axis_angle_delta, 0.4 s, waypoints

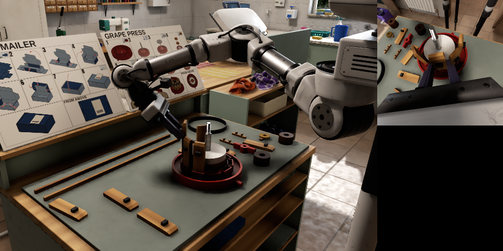R 641 88 1022, -57 -41 -71, -59 81 0, 31. Base. Camera 32 765 1412, 60 -71 -37, -76 -65 2

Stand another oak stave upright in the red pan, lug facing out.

position: 0.0 -0.1 -1.6; rotation: -0.97 -0.23 0.05 0.6; gripper: 0.0
